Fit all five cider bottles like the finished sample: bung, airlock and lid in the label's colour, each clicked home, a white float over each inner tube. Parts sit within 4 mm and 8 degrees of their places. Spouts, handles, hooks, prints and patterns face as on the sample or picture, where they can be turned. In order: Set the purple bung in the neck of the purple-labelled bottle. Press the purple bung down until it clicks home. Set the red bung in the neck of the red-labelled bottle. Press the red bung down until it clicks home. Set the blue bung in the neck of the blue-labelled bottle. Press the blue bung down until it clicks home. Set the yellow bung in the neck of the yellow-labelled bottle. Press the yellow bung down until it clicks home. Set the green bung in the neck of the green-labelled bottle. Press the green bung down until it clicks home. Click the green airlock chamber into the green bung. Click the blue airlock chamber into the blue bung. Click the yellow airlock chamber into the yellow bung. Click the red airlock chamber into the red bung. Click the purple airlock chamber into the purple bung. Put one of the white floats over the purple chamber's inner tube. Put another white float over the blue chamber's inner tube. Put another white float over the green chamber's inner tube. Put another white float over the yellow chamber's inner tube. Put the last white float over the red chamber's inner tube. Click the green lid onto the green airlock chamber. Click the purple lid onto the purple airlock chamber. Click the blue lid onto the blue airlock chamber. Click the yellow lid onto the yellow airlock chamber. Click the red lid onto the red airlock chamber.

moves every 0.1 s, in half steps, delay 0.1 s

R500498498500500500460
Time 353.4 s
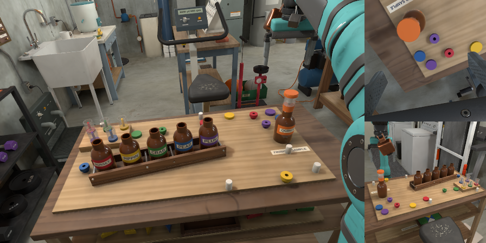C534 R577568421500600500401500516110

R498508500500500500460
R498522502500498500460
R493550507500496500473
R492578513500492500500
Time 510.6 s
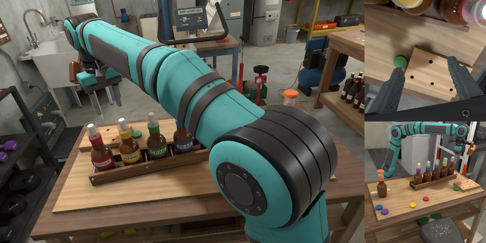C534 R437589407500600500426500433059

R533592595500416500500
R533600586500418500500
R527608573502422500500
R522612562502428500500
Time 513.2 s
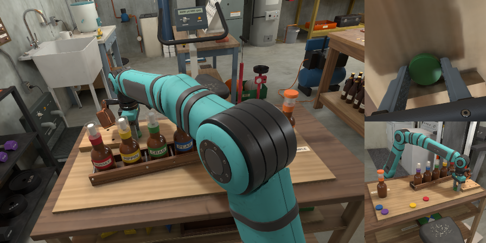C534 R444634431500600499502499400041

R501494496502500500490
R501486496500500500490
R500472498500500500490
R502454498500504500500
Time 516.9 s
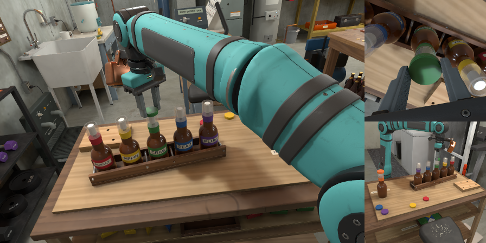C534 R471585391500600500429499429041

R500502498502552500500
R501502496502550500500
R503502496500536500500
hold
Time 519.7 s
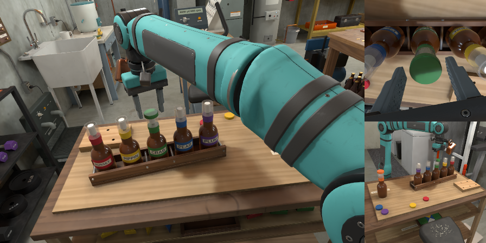C534 R471585391499600500410500457054

R502476498
R506456501
R514438504
R536436516
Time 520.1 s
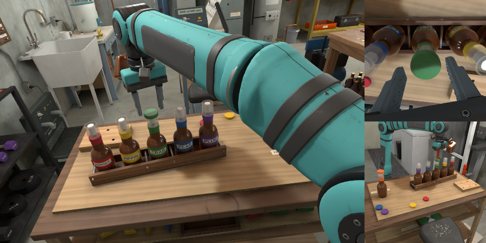C534 R471582391500600500410500457054

R566446533500502500500
R596468548500504500504
R614494559
R624518562
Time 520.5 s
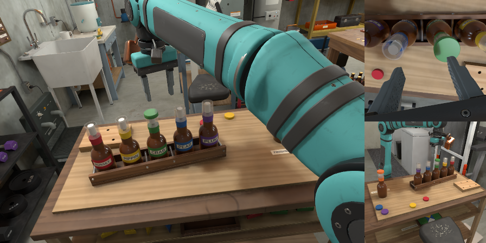C534 R481574397499600500409499458058

R625534565500502498500
R625544565500504498500
R625550565
R625552565502504498500
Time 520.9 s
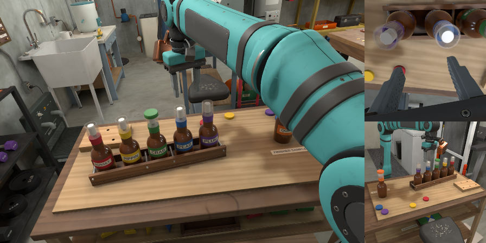C534 R500580407499600499409499459058

R626554563502504498500
R623554564
R623556564500504500500
R621556564500504500500
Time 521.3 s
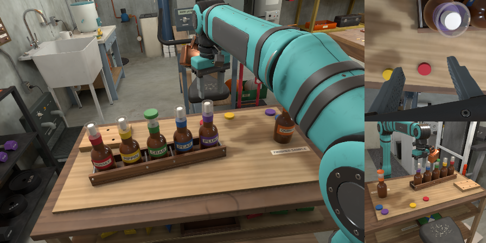C534 R520588418500600500408500461058

R623556564
R622554562502504498500
R624554562502504498500
R621554564502504498500
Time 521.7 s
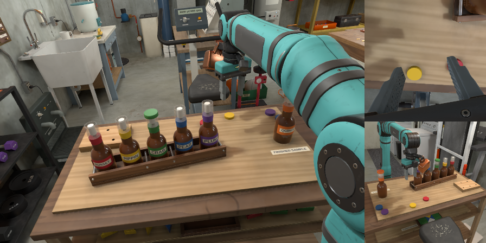C534 R539598428499600500407499463058

R621554564500504498500
R621558564
R619558564500504498500
R618562562
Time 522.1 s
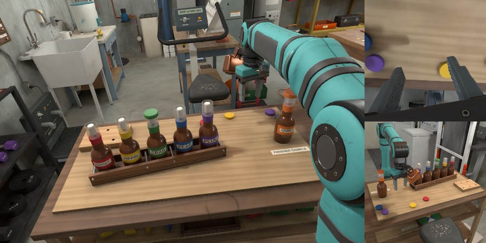C534 R558607439500600500406500465058

R616566561
R607566554500502500500
R592566547
R568558533500502500500
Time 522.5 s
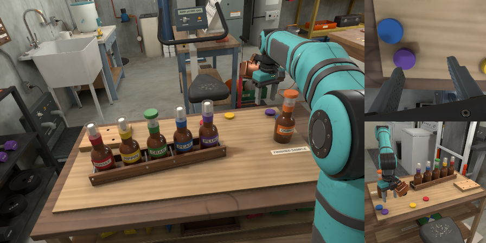C534 R576618449500600500406500467058

R543550521
R523534510
R510518504
hold
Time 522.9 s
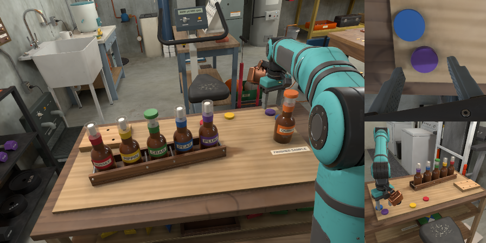C534 R584626452499600499406499467058

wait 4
R498498500
hold
hold
R498508498
R498520498
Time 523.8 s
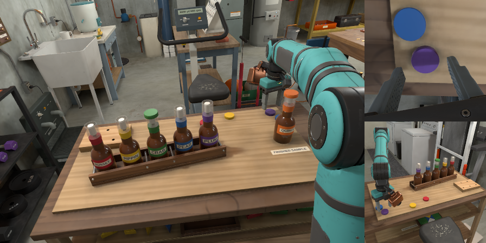C534 R584626453500600500406500467058

R498532498
R498536498
R500530498
R500520498
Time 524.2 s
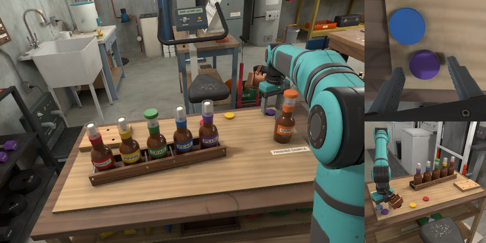C534 R583631453500600500406500467058

R500510498
hold
hold
R500498498502502500460
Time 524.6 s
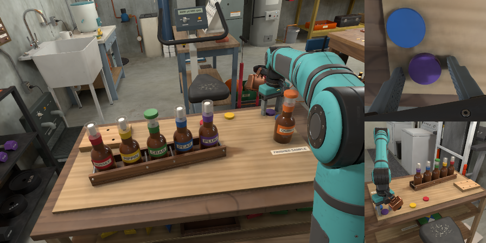C534 R583633453500600500406500467058

R500498498502502500460
R500496498500500500460
R498496498500500500490
R498496498500500500490
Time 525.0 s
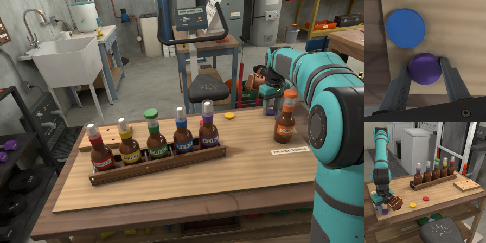C534 R583633453500600500405500468041

R498486498500500500490
R498474498
R493456493
R482442485500498500500
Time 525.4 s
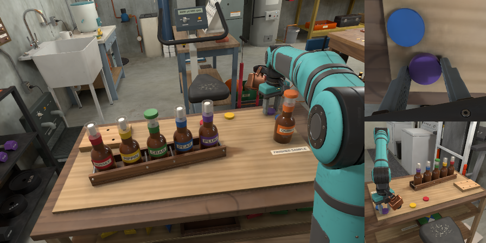C534 R583631453500600500405500468041

R460424469
R439412454500496500500
R421408439500494500500
R412408433500492500500
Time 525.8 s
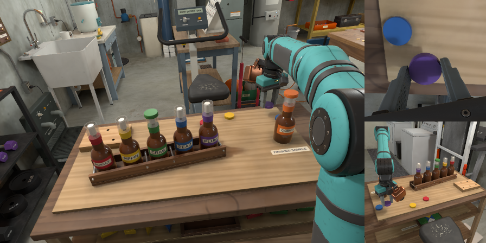C534 R577620448500600500406500466041

R408412428500492500500
R404414428500492500500
R403418426500494500500
R403418426500492500500
